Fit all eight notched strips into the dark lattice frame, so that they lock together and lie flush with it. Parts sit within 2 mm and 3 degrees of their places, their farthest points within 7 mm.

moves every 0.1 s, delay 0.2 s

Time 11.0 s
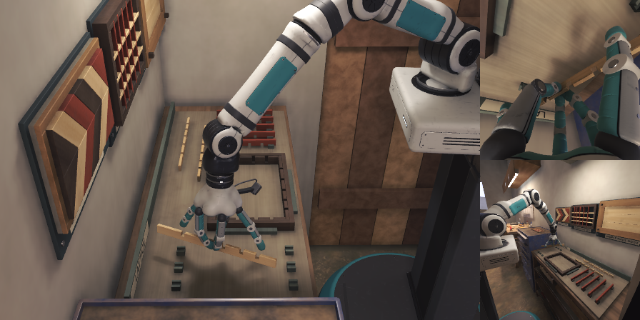C534 R486694464491598485452483414003t500490646i599468640m505508646r495508646l401468640e561565508

R511499558506526495500t500520483i499500500l501500500
R511500558504526496500t500494504i519494486m500503502r500503502l481494486
R511500558503526496500t500497504m498500502r502500502
R511499558503526496500m497499503r503499503
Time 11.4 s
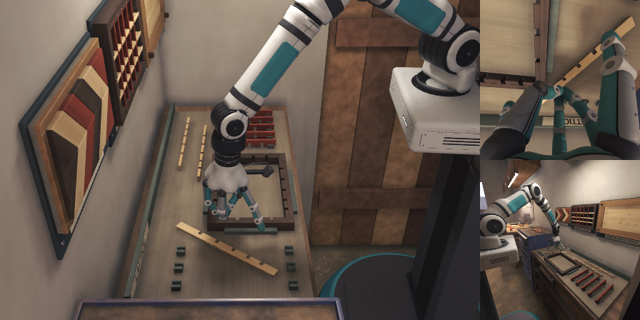C534 R491694489494600495422492438000t500496643i598468641m506505645r494505645l402468641e562558517

R511499557502526496500t500502501m495496502r505496502
R511499557501526497500t500506497m493493498r507493498
R511500554501524498500t500517489i498501502m487486487r513485487l502501502
R507500533501515499500t500524482i494502506m483479481r518479481l506502506
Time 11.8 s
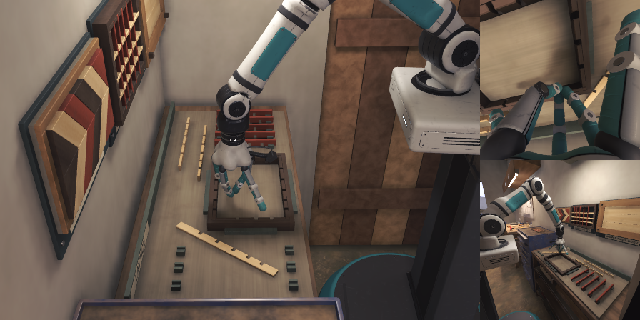C534 R496694513499600499404498473000t500493647i612464630m506505650r494505650l388464630e562554528

Rt500517488i493502506m486486487r514485487l507502506
Rt500509494i493502506m491491493r510491493l507502506
R501499501500500500500t500504498i495502504m494495496r507495496l505502504
Rt500495502i497501502m499503500r501503500l503501502
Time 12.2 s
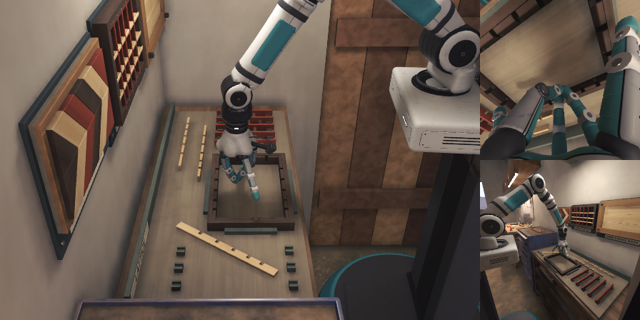C534 R497694521499600500401499486000t500496645i606466635m506504649r494504649l394466635e562553532

Rt500472508i502499498m513522506r488521506l498499498
Rt500438508i507498494m530546506r470545506l493497494
R501499500t500428502i509497492m544563498r457562499l491497492
Rt500443494r466548495l493498494
